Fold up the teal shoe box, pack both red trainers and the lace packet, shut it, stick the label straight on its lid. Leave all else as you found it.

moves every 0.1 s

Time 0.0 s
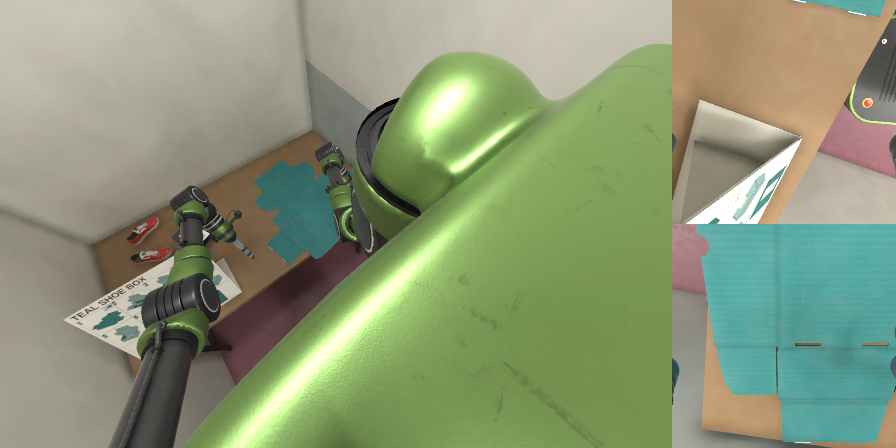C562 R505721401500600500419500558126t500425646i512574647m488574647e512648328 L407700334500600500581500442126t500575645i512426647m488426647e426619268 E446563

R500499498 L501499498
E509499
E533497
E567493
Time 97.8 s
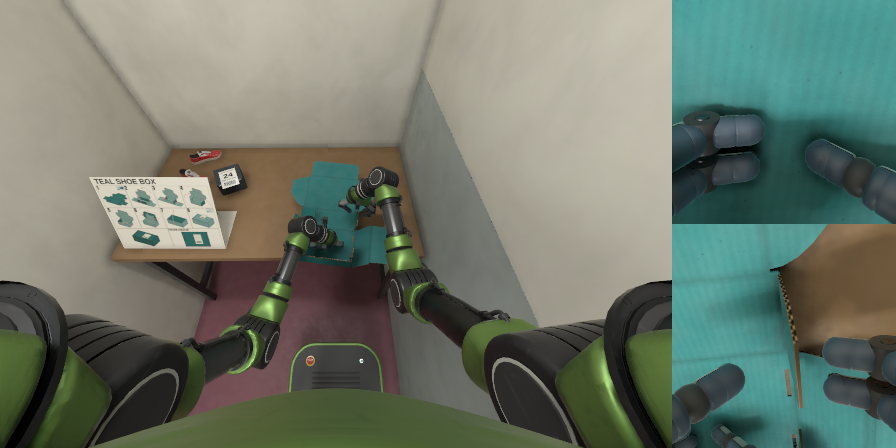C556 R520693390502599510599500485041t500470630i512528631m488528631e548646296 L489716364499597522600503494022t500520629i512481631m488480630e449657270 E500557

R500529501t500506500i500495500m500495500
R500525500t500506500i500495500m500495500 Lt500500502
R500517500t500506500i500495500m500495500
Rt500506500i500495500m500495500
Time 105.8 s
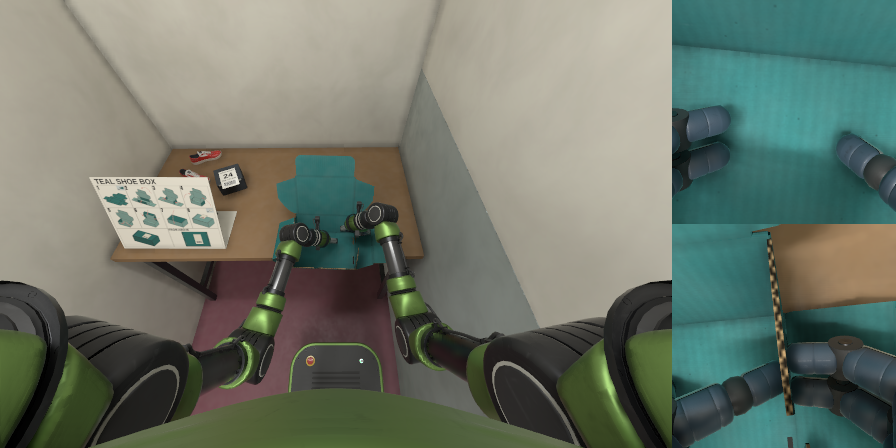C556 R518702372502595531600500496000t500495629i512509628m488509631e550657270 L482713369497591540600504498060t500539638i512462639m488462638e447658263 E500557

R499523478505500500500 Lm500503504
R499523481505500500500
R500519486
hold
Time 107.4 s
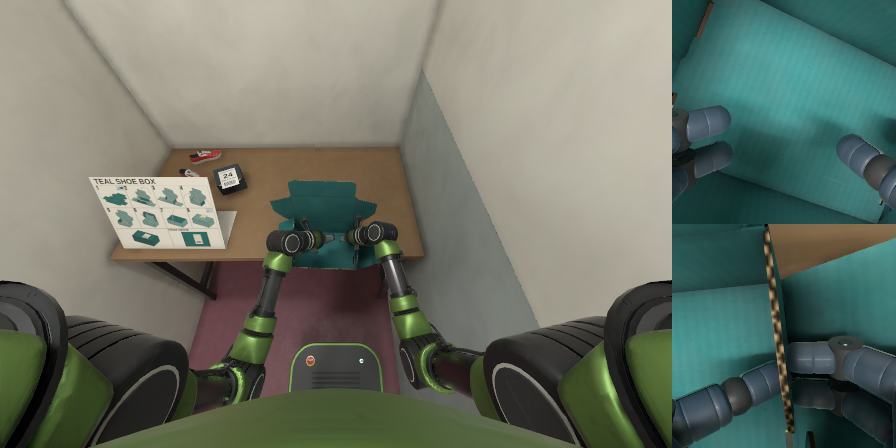C556 R518707366502593538600500496000t500494629i512509629m488509630e552658259 L480693353502593536595488528060t500539638i512462639m488463639e443659246 E500557

Rt500506498 L506485428495499499500
L506496425495503501500
L505512435495505501500
Rt500505498 L504527451496504502500
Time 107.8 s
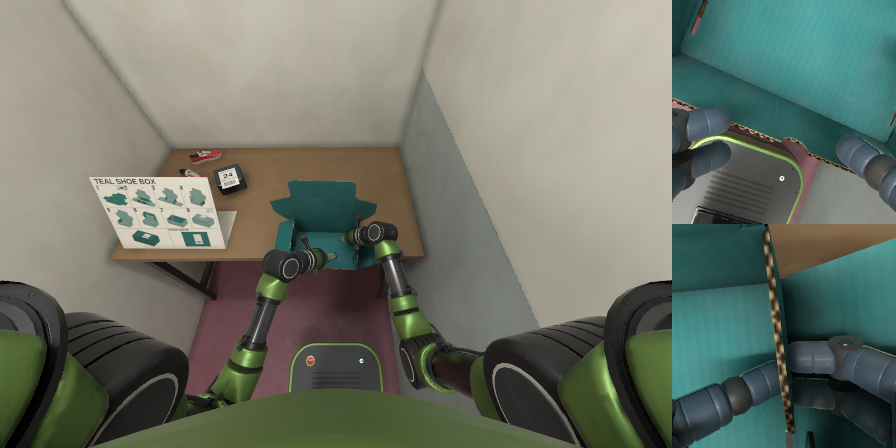C556 R518707366502593538600500496000t500494629i512509629m488509630e552658260 L482690331502595531595489528060t500539638i512462639m488462639e437657229 E500557

L503539475497503501500
L502542494
L501531510
L501516519
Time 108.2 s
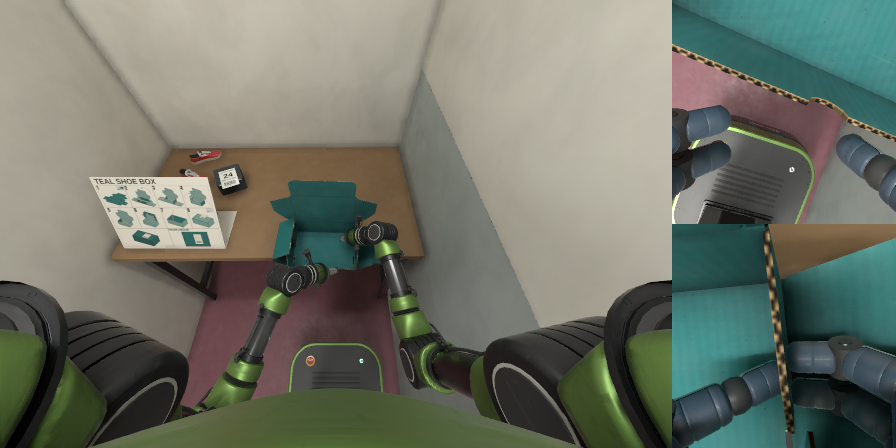C556 R518708366501593538600500496000t500494629i512509629m488509630e552658260 L483702326502596529596491526060t500539638i512462639m488462639e435656225 E500557

L501504524
R501505498500500500500 L501498525
R500505498506499500500 L500497519
R500504498514499501500 L500498511
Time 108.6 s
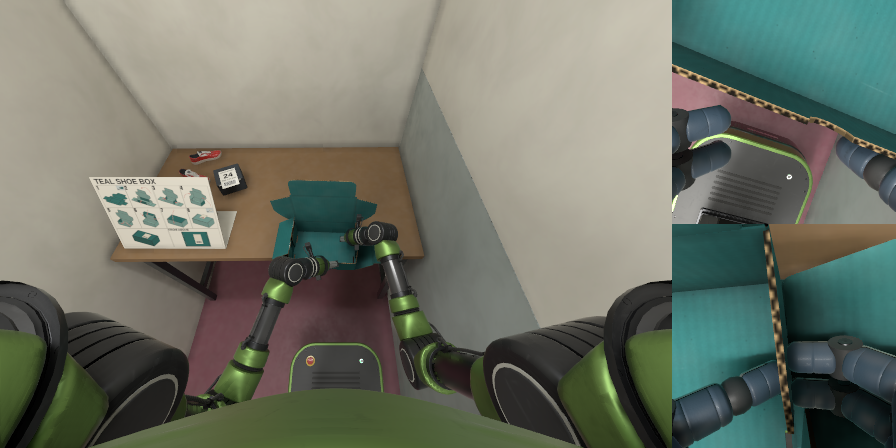C556 R518708366501592539600500496000t500494629i512509629m488509630e552658259 L483703333502596528596491526060t500539637i512462639m488462639e438657231 E500557

R500503499520498501500
R500502499524498501500
R500501499525498501500
R500501499525499501500 Lt500501500
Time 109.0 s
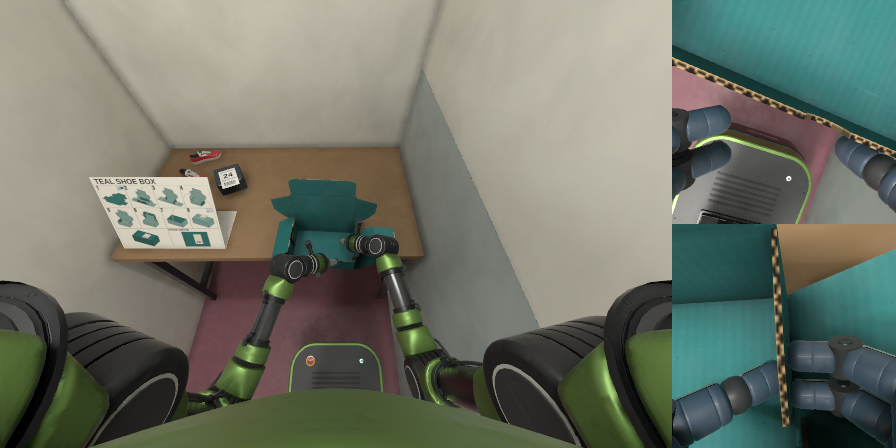C556 R518707367500583556600502498000t500494630i512509630m488509629e554659249 L483702334502596528596491526059t500538637i512462639m488462639e438658232 E500557

R500500500525499501500
R501500500524499501500t500507496m500494496
R501500499518499501500 Lt500501500
L500499498
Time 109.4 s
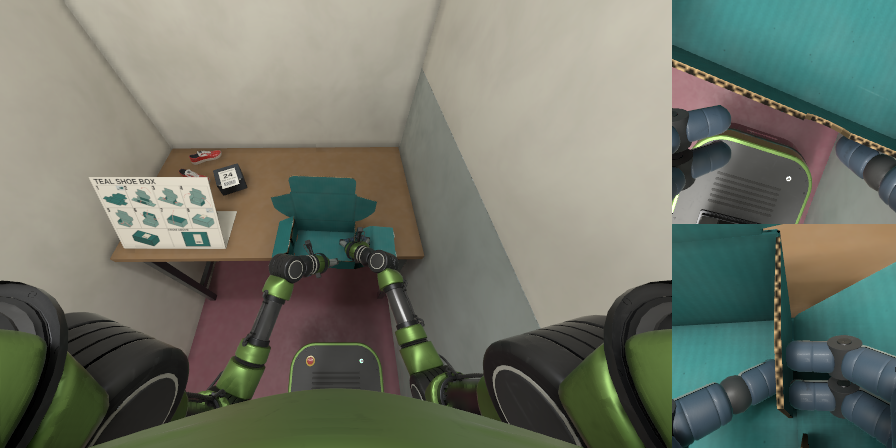C556 R517706367498564577600503500000t500493631i512509630m488509628e556659242 L483702334502596528596491526060t500539637i512462639m488462639e438658232 E500557

L500495489
R501502498502500500500t500508495m500494498 L498487480
L492472479501503501500
L485456484502507502500
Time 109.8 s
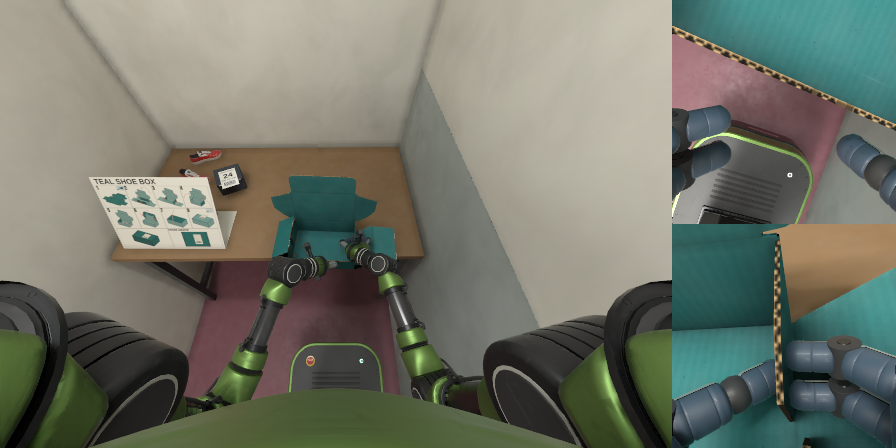C556 R517706367497561579600503500000t500493631i512509630m488509628e556659240 L483699330502596529596491525060t500539637i512462639m488462639e437657229 E500557

R501502498501500500500 L477445495503510502500
Rm500495499 L471441505504512501500
L462450521505512497500
L455461536506511493500
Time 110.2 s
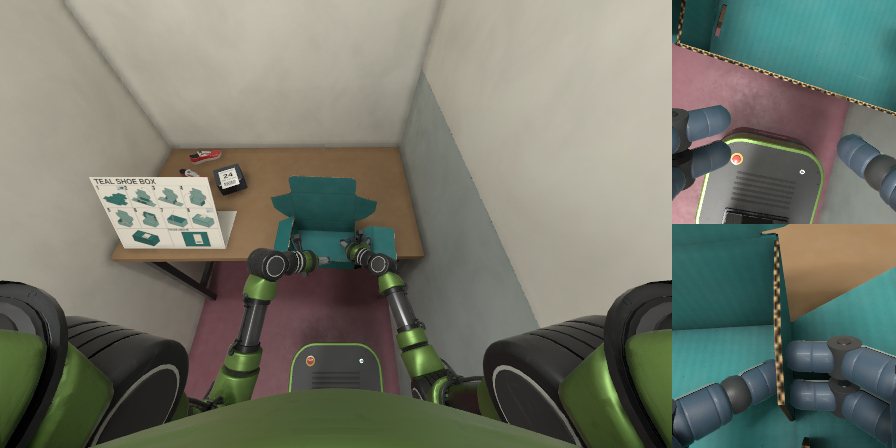C556 R518706368498561579600503500000t500493630i512509630m488509628e556659241 L475682331505595532599490514060t500540637i512462639m488462639e440657229 E500557

L450473547506510489500
L447481553506509486500
L446490555506508484500
L446499555505506483500
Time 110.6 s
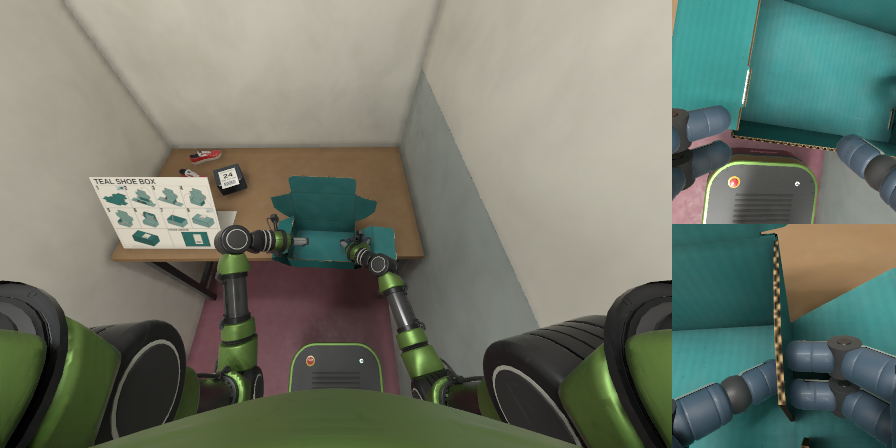C556 R518706367498561579600503500000t500493630i512509630m488509628e556659240 L460676346521591537597476503060t500540637i512462639m488462639e444659245 E500557

L447509553504504481500
Rt500508494i500495497m500496499 L451515548503503481500
L464513534503502486500
hold
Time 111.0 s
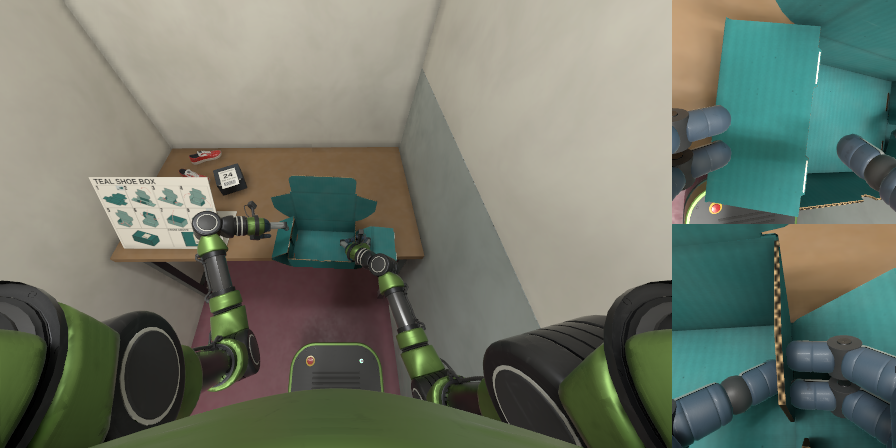C556 R518706367498561579600503500000t500493630i512509630m488509629e556659240 L445679361540583538590457497060t500540637i512462639m488462639e438658262 E500557

L492502507
hold
hold
R500503498
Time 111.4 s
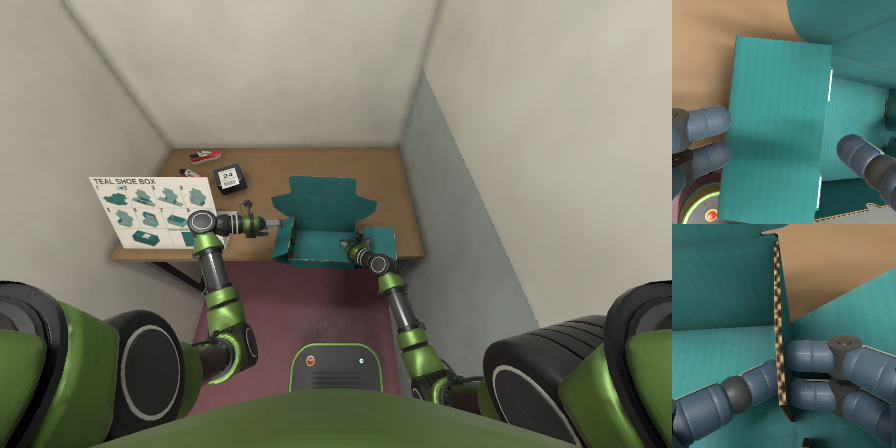C556 R518706367498561579600504500000t500494630i512509630m488509629e556659240 L443679363542582539589455497060t500540637i512462639m488462639e437658264 E500557

hold
hold
Rt500508494i500495496m500496500 L502500500
hold
hold
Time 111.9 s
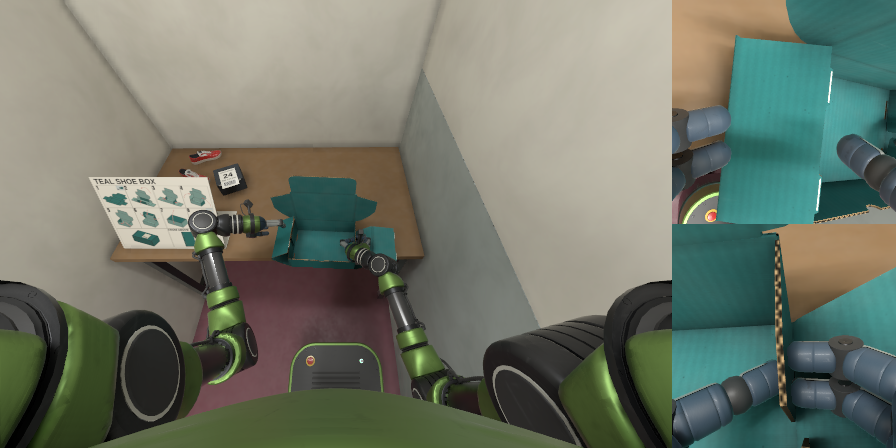C556 R518706367498561579600504500000t500494630i512509630m488509630e556659240 L443680364542582539590456497060t500540637i512462639m488462639e437657264 E500557

L501499499
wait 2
R501502498502500500500 L501516505499501497500
R501502498503500500500 L502532511498501494500
L504544515498502493500
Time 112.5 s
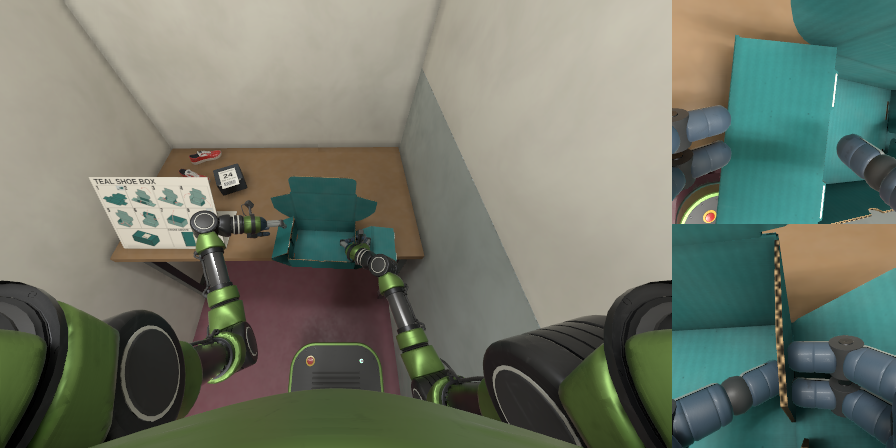C556 R518706367498560580600504500000t500494629i512509630m488510630e556659240 L444683365544581538588453496060t500540637i512462639m488462639e436657265 E500557

L507545514498502494500
L511537509499501496500
L516526504
L521511500500500500500
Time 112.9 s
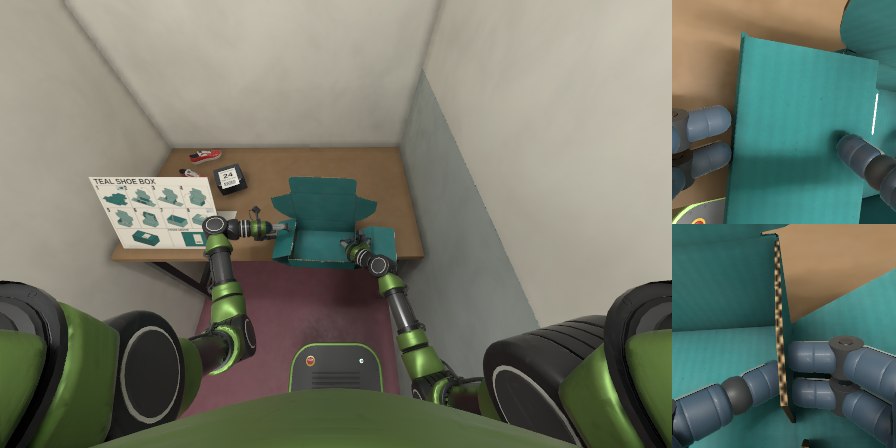C556 R518706367498560580600503500000t500494629i512509630m488510630e556659239 L447696368550579536585448496061t500540637i512462639m488462639e436656269 E500557

L526498498500500502500t500499500
L529492498501500506500
L531491498501500511500
L532494498501500516500
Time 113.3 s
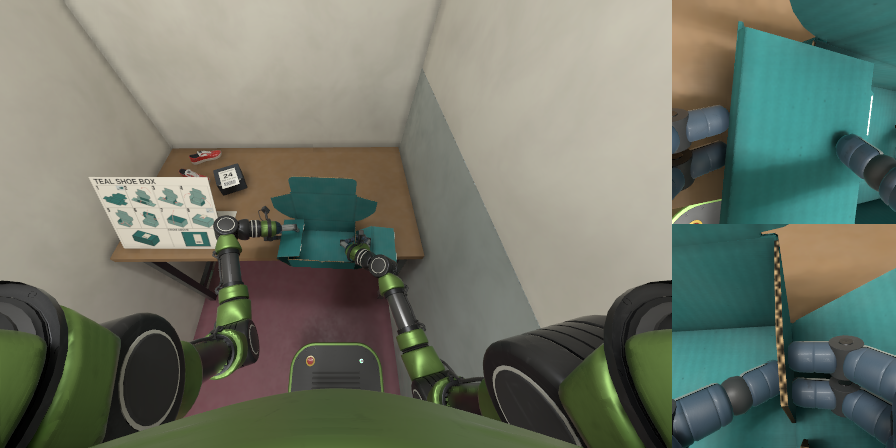C556 R518706367498559580600503500000t500494629i512509630m488510630e556659240 L455695368546581536588453496060t500539637i512462639m488461639e438657266 E500557

L531497497501500519500
L524501498501500521500
L515504498501500520500m500502499
L507509499501500518500
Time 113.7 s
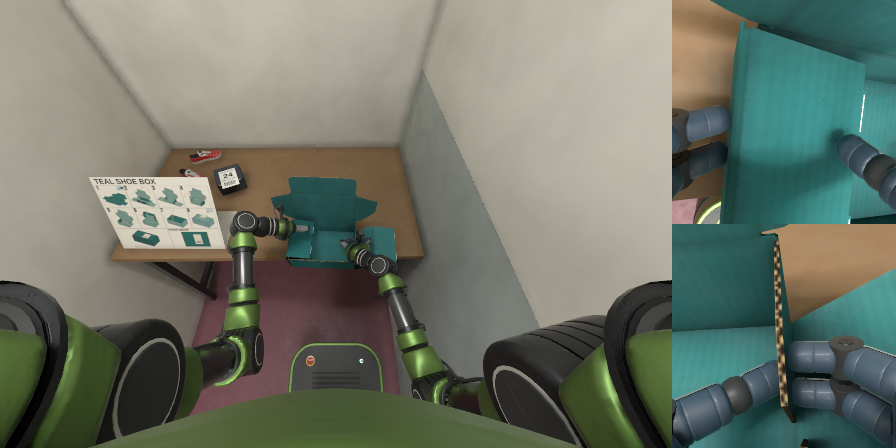C556 R518706367498559580600503500000t500494629i512509630m488510630e556659240 L462695368527589537596472495060t500539637i512462639m488461639e442658263 E500557

L503513499501500514500
L502518499501500508500m500502500
L501520499501500502500
L500516499
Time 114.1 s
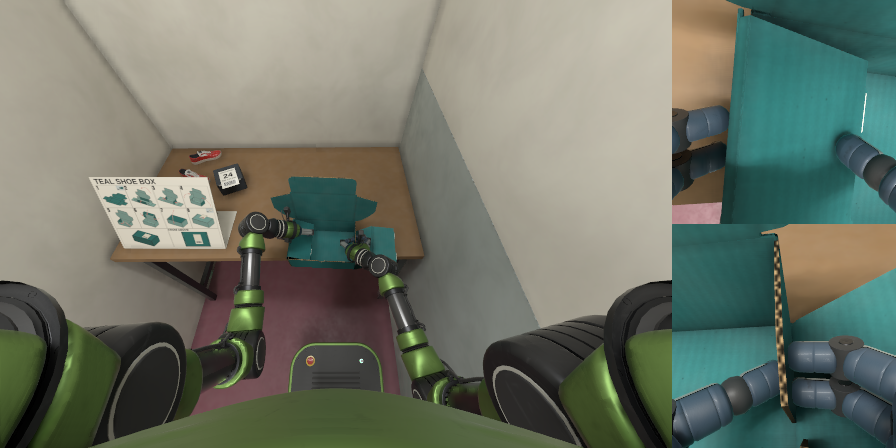C556 R518706367498560580600503500000t500494629i512509630m488510630e556659240 L463700368517591538599484495060t500539637i512462639m488462638e443658262 E500557

hold
Lt500501500
hold
hold
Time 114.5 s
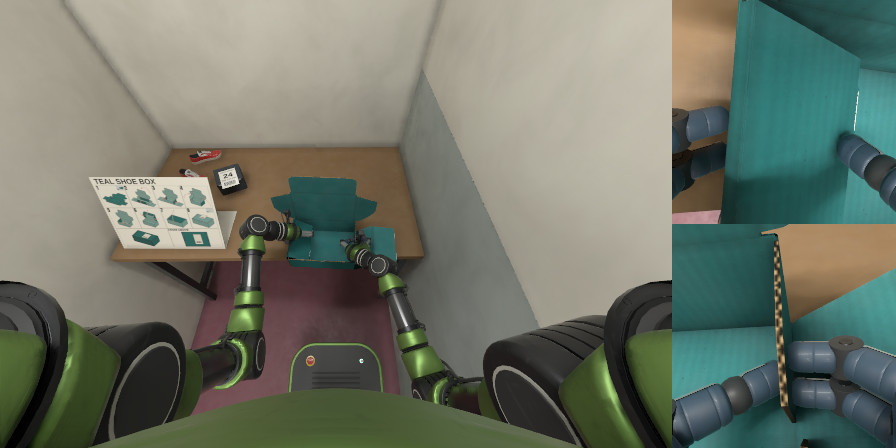C556 R518706367498560580600503500000t500494629i512509630m488510630e556659240 L462702368518591538598483495060t500539637i512462639m488462638e443658262 E500557

L499504501500500503500i500504494
L498509503500500506500i500505493
L497512504500500509500t500499500i500505493m500501500
L497513504501500510500t500495499i500502501m500503499
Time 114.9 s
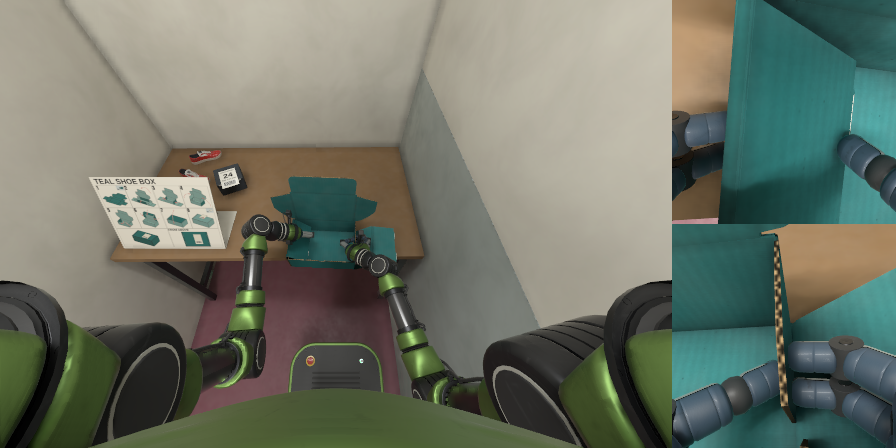C556 R518706367498560580600503500000t500494629i512509630m488510630e556659240 L462705369514592538599487495058t500540637i512466632m488463638e443658262 E500557

L496511502501500511500t500485496i500506502m500510498
R500503498 L496509501501500511500t500477492i500512501m500516496
L495507500t500483494i500511498m500512497
L495506500t500492496i500508496m500507497
